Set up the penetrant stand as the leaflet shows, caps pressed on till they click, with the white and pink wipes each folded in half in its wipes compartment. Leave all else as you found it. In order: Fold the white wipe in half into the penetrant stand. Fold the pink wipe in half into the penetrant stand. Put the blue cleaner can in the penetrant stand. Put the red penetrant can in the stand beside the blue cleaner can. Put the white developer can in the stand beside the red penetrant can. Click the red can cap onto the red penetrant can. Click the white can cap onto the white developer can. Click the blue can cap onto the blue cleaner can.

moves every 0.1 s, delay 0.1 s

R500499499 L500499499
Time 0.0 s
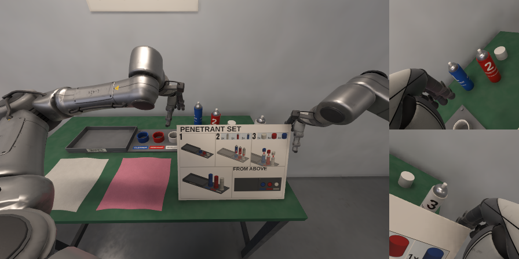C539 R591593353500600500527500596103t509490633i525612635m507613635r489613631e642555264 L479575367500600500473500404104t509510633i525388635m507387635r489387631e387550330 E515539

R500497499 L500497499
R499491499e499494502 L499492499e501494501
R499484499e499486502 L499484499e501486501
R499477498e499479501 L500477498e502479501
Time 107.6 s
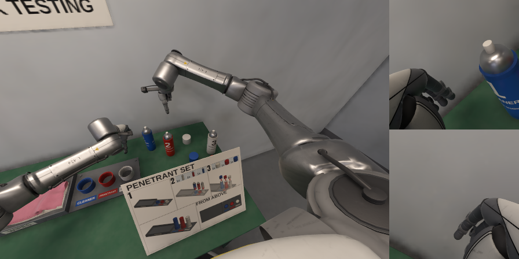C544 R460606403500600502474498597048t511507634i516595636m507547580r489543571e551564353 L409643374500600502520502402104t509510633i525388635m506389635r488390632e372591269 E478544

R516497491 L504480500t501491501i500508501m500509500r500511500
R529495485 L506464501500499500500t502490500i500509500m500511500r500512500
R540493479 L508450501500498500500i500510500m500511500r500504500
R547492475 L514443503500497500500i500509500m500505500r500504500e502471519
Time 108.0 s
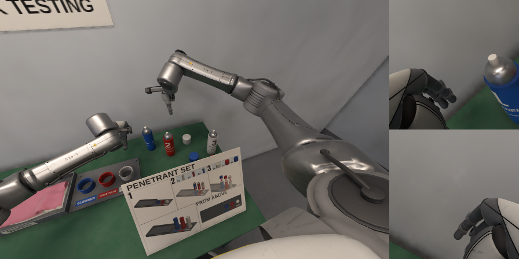C545 R466605399499600503474497597048t511507634i516595636m507547580r489543571e559564353 L411635374500600502521502402089t510502635i524396636m506397635r489399631e372587270 E478544

R551491473 L520443505499496500500t500498499i500503500m500504500r500503500
R552492472498500499500e549496487 L531456509498494500500t500498500i500503500m500502500
R552492472e548495484 L544478514498492500500t500499500i500499500m500501500
R552492473e550492480 L543494515499492500500t500492500i500503500m500501500
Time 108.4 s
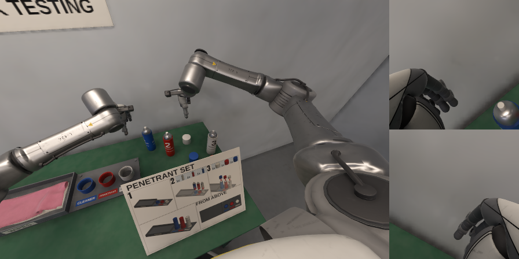C544 R487602389499600503474497597048t511507634i516595636m507547580r489543571e580562349 L419613377500600501527501404077t511497634i524403636m506404635r489403631e374577279 E478544

R553491473 L533499511500494501500t500499500i501500500
R552491472 L519499505500496501500i500499500
R550491471 Lt500493500i500504500m500503500
R550490471 Lt500499500i500501500m500501500
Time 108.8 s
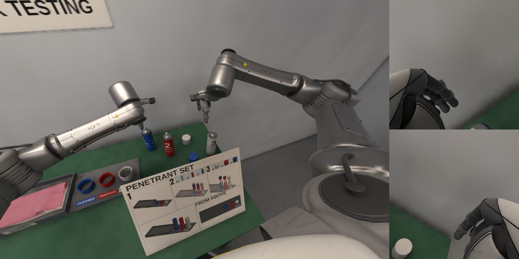C545 R509599377499600502474497597048t511507634i516595636m507547580r489543571e602557337 L433613382500600500536500407073t511494634i525404636m506404635r489404631e385577289 E478544

R551491471498500499500
R552491472 Lm500499500
R552491472
R552491472 Lt500501500
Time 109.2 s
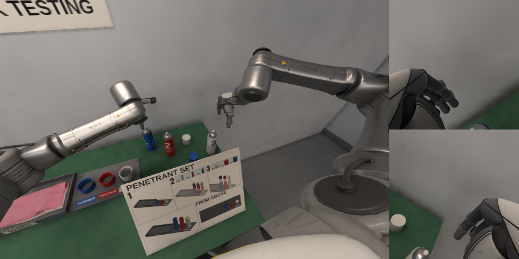C544 R531596366500600502474498597048t511507634i516595636m507547580r489543571e623543319 L433613382500600500537500407070t512492634i525406636m506406635r489404631e386577290 E478544

R552490472
R549490472
R545491474499500500500e489429433
R537492480e486451448
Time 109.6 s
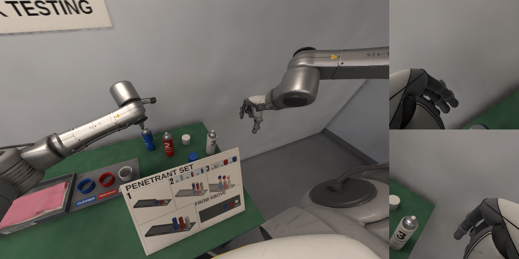C544 R553593354500600501474499597048t511507634i516595636m507547580r489543571e630511289 L433613382500600500536500407071t511493634i525406636m506405635r489404631e385577290 E478544

R527494487
R516497493
R507499497
hold
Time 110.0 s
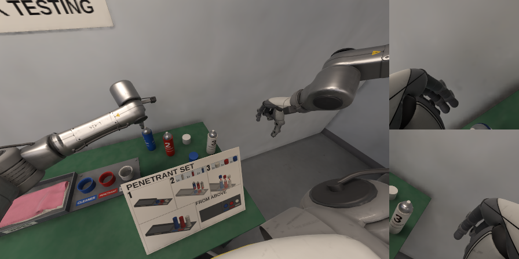C544 R565590348500600501474499597048t511507634i516595636m507547580r489543571e626495272 L433612383500600500537500407071t511493634i525406636m506405635r489404631e386577291 E478544

hold
hold
hold
hold
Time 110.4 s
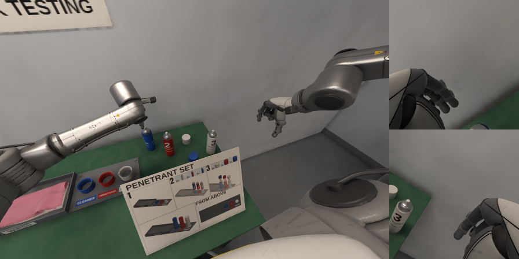C544 R565590348500600500474500597048t511507634i516595636m507547580r489543571e626495271 L433612382500600500536500407071t511493634i525406636m506405635r489404631e385577290 E478544

R499499498 L499500499
hold
hold
L499501499
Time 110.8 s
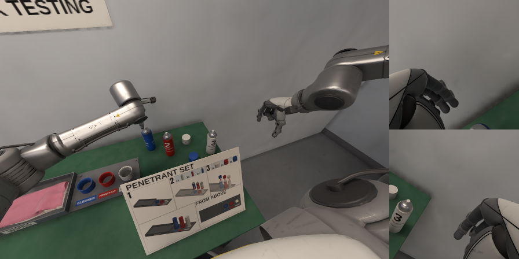C544 R565590348500600500474500597048t511507634i516595636m507547580r489543571e626495271 L433612382500600500537500407071t511493634i525405636m506405635r489404631e385577290 E478544

L498510502
L497522505
L496532506
L497537504e506517497
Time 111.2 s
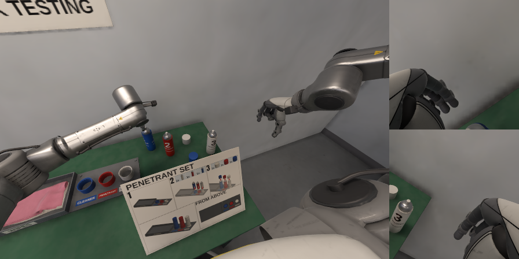C544 R565590348500600500474500597048t511507634i516595636m507547580r489543571e626495272 L432619384500600500536500407071t511493634i525405636m506405635r489404631e386579290 E478544

L498537502e505516496
L499535500m500502500r500502500
L499530499t501496500i500504500m500505500r500505500
L499523498
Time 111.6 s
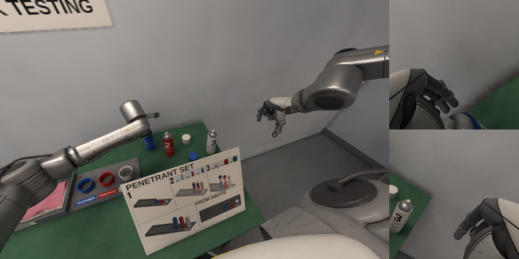C544 R565590348500600500474500597048t511507634i516595636m507547580r489543571e626495271 L432635386500600499536500407071t511493634i525405636m506406635r489405631e389586288 E478544

L499513498m500504500r500504500
Lt500500499i500499500m500501500
Lt500494500i500503500m500502500
Lt500499500i500501500m500501500r500501500
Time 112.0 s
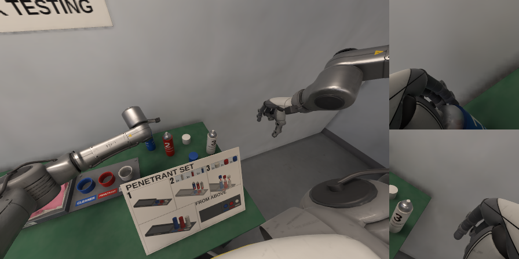C544 R565590348500600500474500597048t511507634i516595636m507547580r489543571e626495271 L431640386500600500536500407064t512489634i525409636m506410635r489409631e390590287 E478544

Lt500496500r500502500
Lt500499500i500501500m500501500r500501500
L500500499t501496500i500504500m500505500r500504500
Lt501496500r500505500
Lt501496500i500504500m500505500r500505500
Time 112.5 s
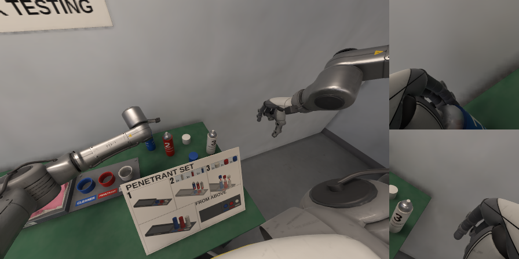C544 R565590348500600500474500597048t511507634i516595636m507547580r489543571e626495271 L431640386500600500536500407055t513485634i525413636m506414635r489412631e390590287 E478544

Lt500501500i500505500m500505500r500505500
L499499498i500505500m500505500r500505500
Li500506500m500505500r500505500
Li500506500m500505500r500505500
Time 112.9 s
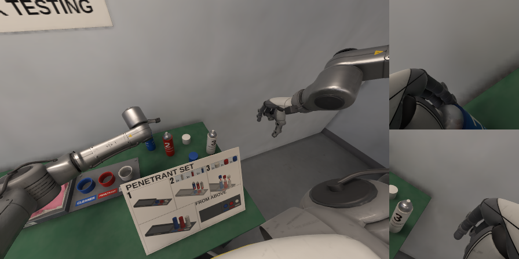C544 R565590348500600500474500597048t511507634i516595636m507547580r489543571e626495271 L431640386500600500536500407049t513485634i525418636m506420635r489419631e390590287 E478544

Li500506500m500501500r500505500
Lt501489499i500505499m500502499r500505500
Lt502475496i499510497m500504498
L499497498t503464491i498517495m500509497
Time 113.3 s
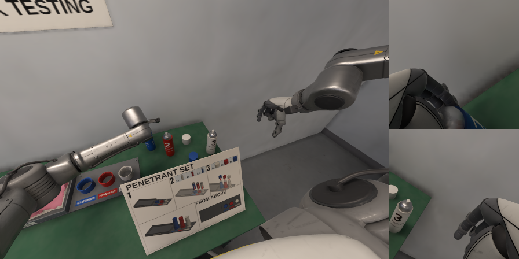C544 R565590348500600500474500597048t511507634i516595636m507547580r489543571e626495271 L431640386500600500537500407046t513484634i525421636m506422635r489425631e390590287 E478544

L499488498t503467492i498519495m500510497
L497476496t503468492i498522495m500513497r500502500
L488467487t502468492e482483496
L477463477t503468492
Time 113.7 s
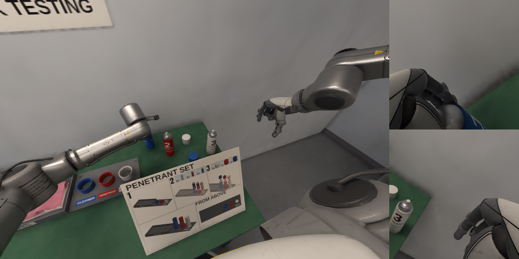C544 R565590348500600500474500597048t511507634i516595636m507547580r489543571e626495271 L430634384500600500536500407044t513481634i526421636m507422635r489427631e389588287 E478544

R499499497 L467466467t503467491
L461476461t503467491
L457487458t503467491
L456495457t503467491e462493457
